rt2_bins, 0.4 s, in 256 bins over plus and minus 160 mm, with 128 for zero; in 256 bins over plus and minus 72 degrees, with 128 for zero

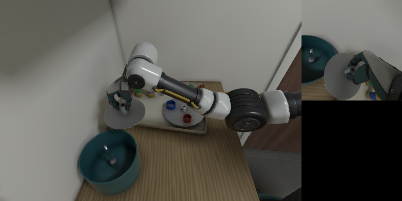R 696 -432 939, 0 0 -100, 92 -40 0, 18, tips 15 30 124, 23 62 125, 7 64 125, -10 42 56, -22 42 51. Base. Camera 595 -15 1325, -1 -75 -67, -99 9 -9

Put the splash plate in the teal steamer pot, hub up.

0 155 189 142 128 128 137 244 128 128 128 128 128 128 128 128 128 128 128 128 128 128 128 128 128 128
